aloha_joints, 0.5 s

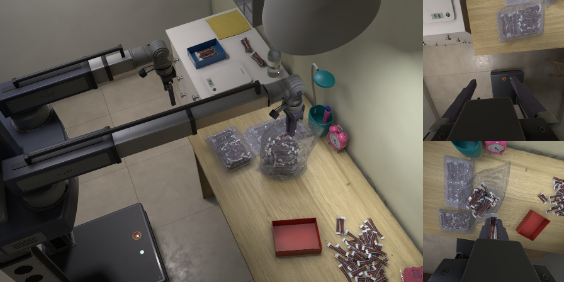R joints 2 231 231 0 -90 -7, 912 -201 1049, 0 0 -100, 9 -100 0, 13. L joints 0 41 69 0 -90 0, 561 170 1049, 0 0 -100, 0 -100 0, 80. Torso joints 798. Camera 376 -1064 2342, 16 58 -80, 93 -36 -8
[-0.001, 0.041, 0.069, -0.001, -1.571, 0.001, 1.00, 0.035, 0.231, 0.231, -0.005, -1.567, -0.130, 0.17, 0.798]

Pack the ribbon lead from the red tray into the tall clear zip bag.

[-0.001, 0.041, 0.069, -0.001, -1.571, 0.001, 1.00, -0.038, 0.236, 0.236, -0.002, -1.561, 0.312, 0.11, 0.798]
